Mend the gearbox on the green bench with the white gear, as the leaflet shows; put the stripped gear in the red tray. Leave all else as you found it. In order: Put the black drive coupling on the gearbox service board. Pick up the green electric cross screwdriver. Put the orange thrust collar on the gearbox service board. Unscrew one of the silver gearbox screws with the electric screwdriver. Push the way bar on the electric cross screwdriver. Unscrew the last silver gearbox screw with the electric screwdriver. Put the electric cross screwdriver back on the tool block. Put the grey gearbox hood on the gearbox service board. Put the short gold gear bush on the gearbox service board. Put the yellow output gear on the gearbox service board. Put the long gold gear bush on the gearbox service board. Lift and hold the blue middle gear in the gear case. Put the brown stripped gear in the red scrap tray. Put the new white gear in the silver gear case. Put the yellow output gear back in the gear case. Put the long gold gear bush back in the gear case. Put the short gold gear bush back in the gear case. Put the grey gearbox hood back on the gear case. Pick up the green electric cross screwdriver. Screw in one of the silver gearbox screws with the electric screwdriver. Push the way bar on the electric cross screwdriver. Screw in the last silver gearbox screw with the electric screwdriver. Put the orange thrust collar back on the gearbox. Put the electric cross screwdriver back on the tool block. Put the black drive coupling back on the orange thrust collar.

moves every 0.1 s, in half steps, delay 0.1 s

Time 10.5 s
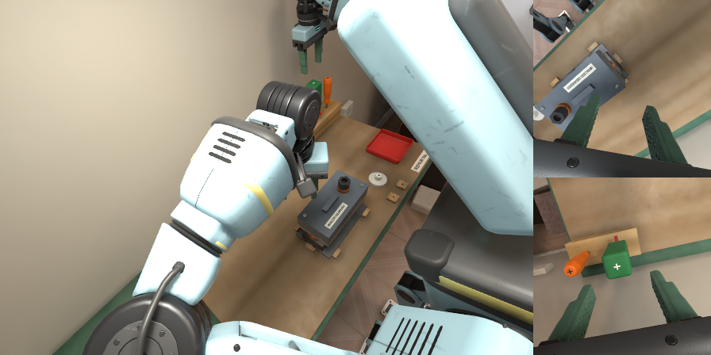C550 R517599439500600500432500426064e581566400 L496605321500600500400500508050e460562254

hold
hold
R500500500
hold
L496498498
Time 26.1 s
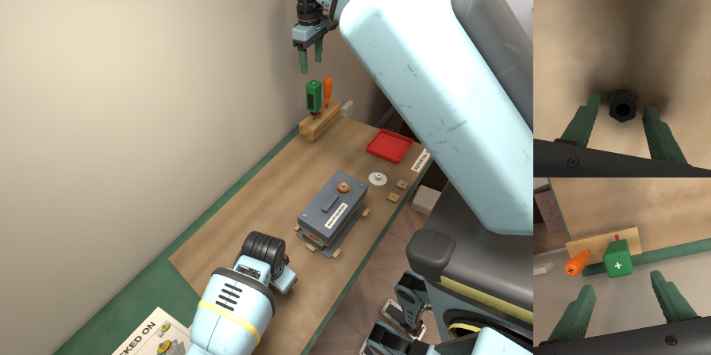C550 R518599439500600500432500426064e581565400 L477665294500600500426500568050e454594222

L519430518
L532428536e494464544
L547432549e494462568
L556442560e494468580
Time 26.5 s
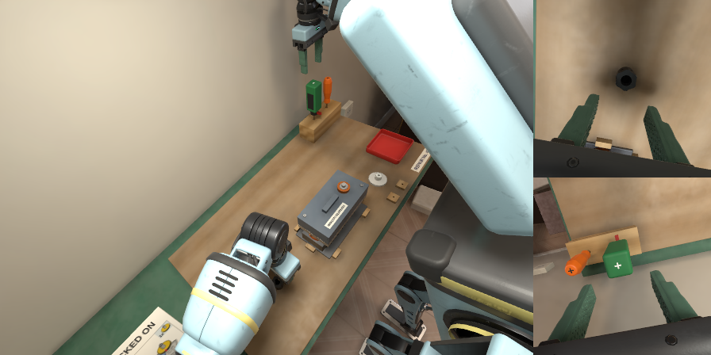C550 R518599439500600500432500426064e581565400 L481651298500600500426500568053e454587226

L562452565e500472592
L566460567e505474595
L567466569e513476598
L567472571e522478602
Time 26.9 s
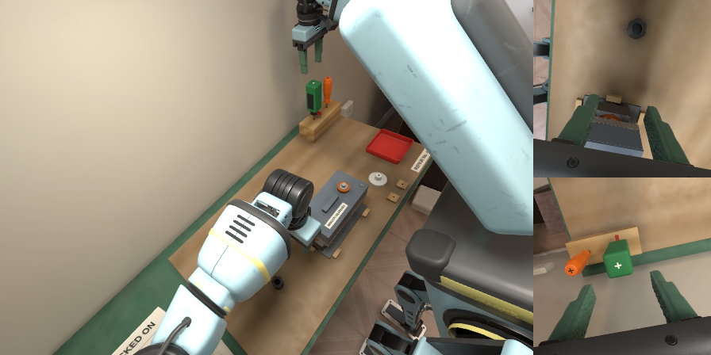C550 R518599439500600500432500426064e581565400 L494640312500600500426500568053e454581246

L568476573501500499500e529482601
L570480572e533482594
L570480572
L570480572
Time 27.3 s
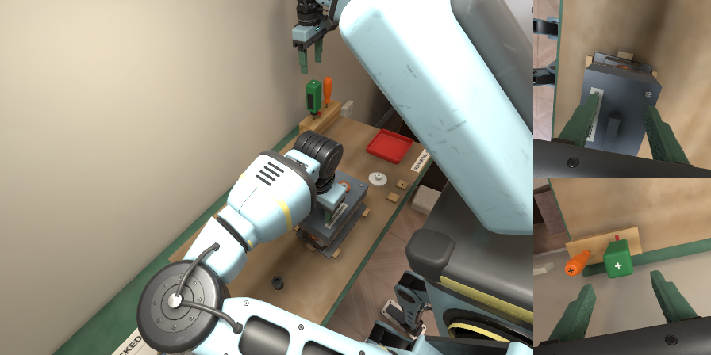C550 R518599439500600500432500426064e581565400 L509634327500600500426500567053e460576268

L569484570
L560490564
L548498551
L530508530
